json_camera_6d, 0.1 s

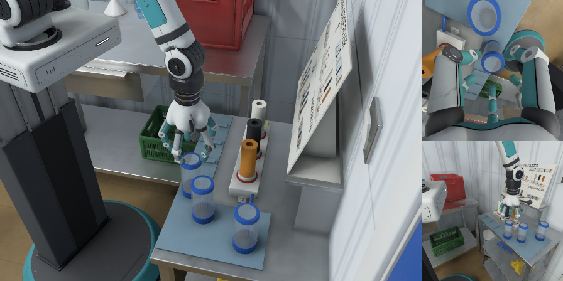R -52 19 964, 1 76 65, -74 -43 52, 76, tips 0 -46 147, 43 -14 146, 27 37 146, -27 37 146, -43 -14 146. Base. Camera 807, -1 -76 -65
{"arm": {"position": [-0.052, 0.019, 0.964], "rotation": [-0.677, 0.479, -0.558, -0.735, -0.434, 0.520], "gripper": 0.076, "thumb": [0.000, -0.046, 0.147], "index": [0.043, -0.014, 0.146], "middle": [0.027, 0.037, 0.146], "ring": [-0.027, 0.037, 0.146], "little": [-0.043, -0.014, 0.146]}, "base": [0.000, 0.000, 0.000]}

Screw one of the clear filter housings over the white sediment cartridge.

{"arm": {"position": [-0.053, 0.022, 0.966], "rotation": [-0.678, 0.479, -0.558, -0.735, -0.434, 0.520], "gripper": 0.075, "thumb": [0.000, -0.044, 0.146], "index": [0.042, -0.014, 0.146], "middle": [0.026, 0.036, 0.146], "ring": [-0.026, 0.036, 0.146], "little": [-0.042, -0.014, 0.146]}, "base": [0.000, 0.000, 0.000]}
